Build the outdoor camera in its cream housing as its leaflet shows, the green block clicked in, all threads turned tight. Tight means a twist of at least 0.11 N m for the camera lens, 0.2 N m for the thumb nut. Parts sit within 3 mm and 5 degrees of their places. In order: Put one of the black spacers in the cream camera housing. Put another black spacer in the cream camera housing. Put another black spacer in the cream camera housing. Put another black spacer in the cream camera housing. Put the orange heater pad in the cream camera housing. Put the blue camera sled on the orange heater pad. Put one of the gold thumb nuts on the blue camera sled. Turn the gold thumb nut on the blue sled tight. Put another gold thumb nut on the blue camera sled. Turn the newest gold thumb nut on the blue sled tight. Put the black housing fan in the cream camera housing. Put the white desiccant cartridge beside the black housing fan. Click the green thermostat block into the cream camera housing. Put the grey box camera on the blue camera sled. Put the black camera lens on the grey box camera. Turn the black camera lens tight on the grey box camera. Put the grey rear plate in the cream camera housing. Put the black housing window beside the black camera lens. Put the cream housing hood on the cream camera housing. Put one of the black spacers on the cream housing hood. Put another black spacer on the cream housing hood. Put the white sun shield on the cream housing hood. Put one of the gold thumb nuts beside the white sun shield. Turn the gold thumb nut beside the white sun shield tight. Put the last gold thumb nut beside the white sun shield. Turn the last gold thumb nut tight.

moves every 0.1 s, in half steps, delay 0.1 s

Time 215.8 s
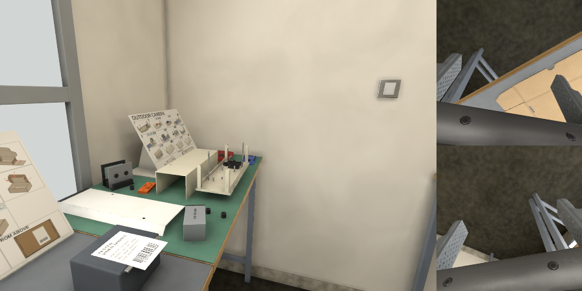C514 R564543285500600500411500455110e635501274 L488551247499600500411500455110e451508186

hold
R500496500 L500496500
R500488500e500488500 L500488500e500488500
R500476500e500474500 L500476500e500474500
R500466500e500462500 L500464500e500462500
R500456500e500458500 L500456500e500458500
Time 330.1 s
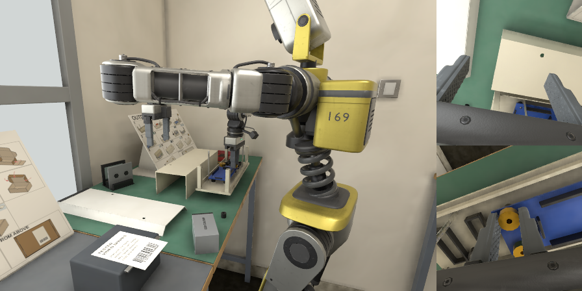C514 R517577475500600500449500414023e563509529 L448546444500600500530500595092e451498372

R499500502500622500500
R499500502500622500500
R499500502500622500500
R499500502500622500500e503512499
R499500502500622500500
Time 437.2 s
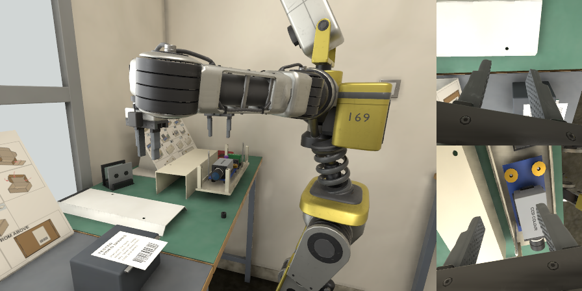C514 R501546474501600499595499470064e553491525 L453546399500600500584500446044e482500332

R501500503 B507500459
L498500504 B508500447
R501500503 L500500504 B510499437
B511499430
B512499426
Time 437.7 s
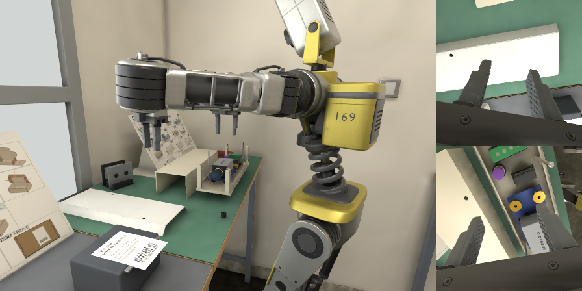C514 R508546488500600499589499455064e567491530 L449546421500600500575500434044e467500352

B511499426
L500500500 B511499428
B510500434
B509500442
L499500497 B507500453
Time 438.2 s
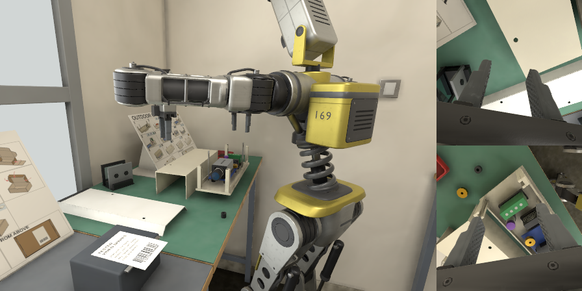C514 R527546511500600499573499432064e593491534 L451546464500600500553500415044e450500389

B505499467
L499500497 B503500482
hold
R497500497 L497500497
L499500497
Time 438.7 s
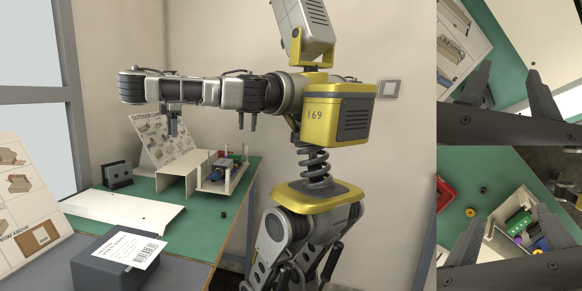C514 R534546516500600499567499426064e604491534 L454546475500600500546500411044e445500404

R500500500
hold
hold
hold
L489502495501496498500
L472506490502492496500
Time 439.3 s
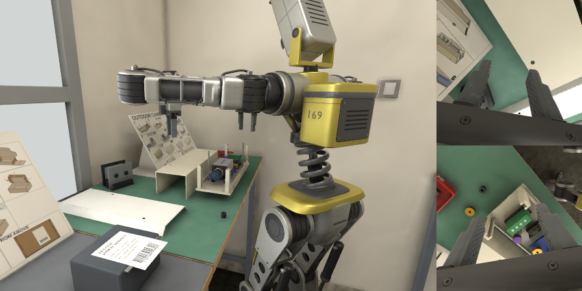C514 R533546516500600499567499426064e603491534 L454546475500600500546500411044e446500403

L451512481505488493500
L435516474506484492478
L419520470507480490500
L411522469509478489500
L408522465509476489500
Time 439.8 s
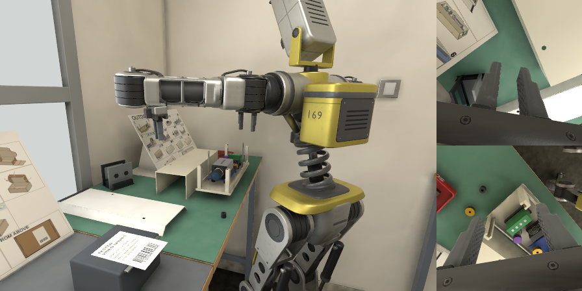C514 R533546516500600499567499426064e604491534 L440549470506600504556500417022e447501396

L408520465509476489500
L408520467508476491500
L409522470510476491500
L418522474510478491500
L430522476509482495500
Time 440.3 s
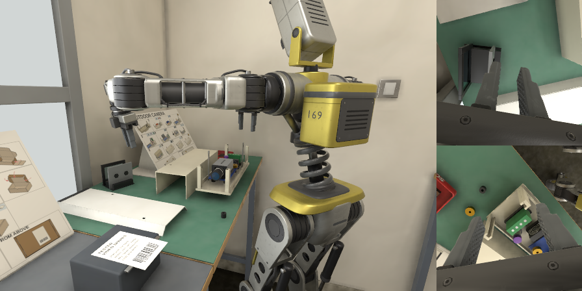C514 R533546516500600499567499426064e604491534 L415555461515598515573500432022e447503392

L458524486505490498500
L485526494
L498516499
L500506500
hold
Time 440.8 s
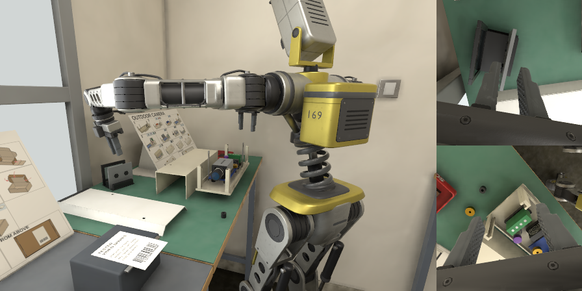C514 R533546516500600499567499426064e604491534 L406561457516597521579500438022e447504394

hold
hold
hold
L500498500
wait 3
L499510502
L501522503
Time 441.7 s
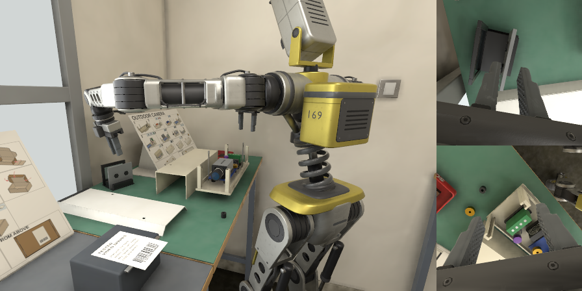C514 R533546516500600499567499426064e603491534 L406561458516597521579500438022e447504394

L503538503
L502546505
L501548503
L501542503
L502532501
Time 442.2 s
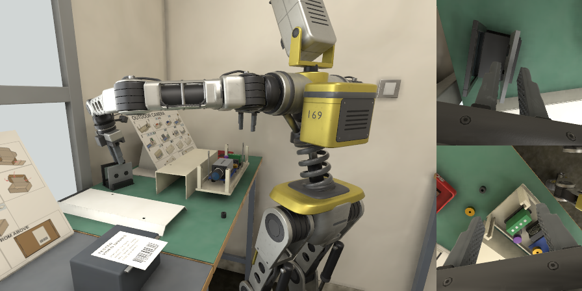C514 R533546516500600499567499426064e604491534 L406570458516597520579500438022e447506396

L500524500
L500514500
hold
hold
L498498499498500499478
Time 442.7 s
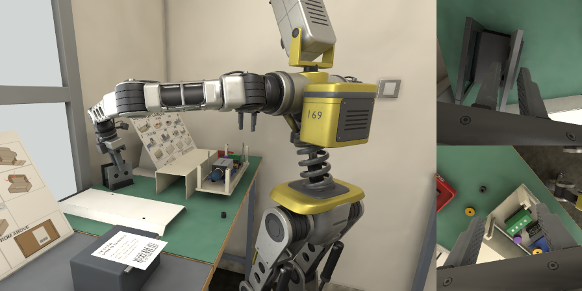C514 R533546516500600499567499426064e604491534 L406576459516597521578500438022e447508396

hold
L500500500500500500500
hold
hold
hold
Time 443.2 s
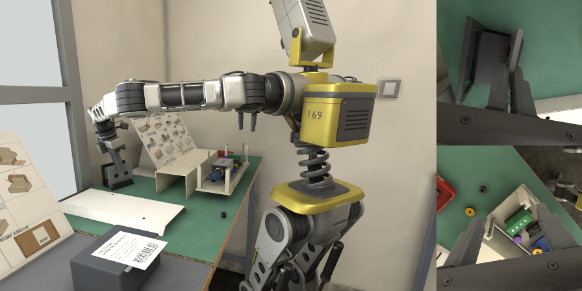C514 R533546516500600499567499426064e604491534 L406576458516597520579500438005e447508397

R514500504 L500484500
R534500508 L502466501
R562500513 L508450506500504500500
R581500519 L521442511500508500500e500482489
R596500524 L547438522500516500500e501480487
